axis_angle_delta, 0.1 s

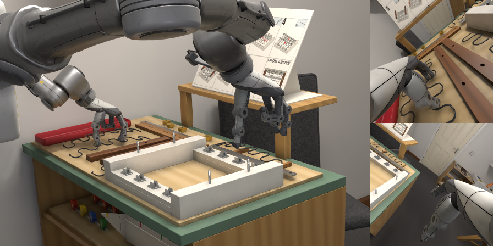R 505 -395 236, 0 0 -100, 100 -1 0, 104, tips 9 -10 133, 26 112 135, 7 113 135, -11 43 72. L 584 379 38, -1 0 -100, -100 1 1, 64, tips 12 -11 134, 25 -90 136, 7 -91 135, -11 -44 72. Base. Camera -300 -1278 592, 56 79 -26, 81 -59 -5

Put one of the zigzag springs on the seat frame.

right position: 0.0 0.0 0.0; thumb: 0.0 0.0 0.0; ring: 0.0 0.0 0.1
left position: 0.0 0.0 -0.1; rotation: 0.01 -1.00 -0.03 0.1; thumb: 0.0 0.0 0.0; index: 0.0 0.0 0.0; middle: 0.0 0.0 0.0; ring: 0.0 0.0 0.0
base: 0.0 0.0 0.0
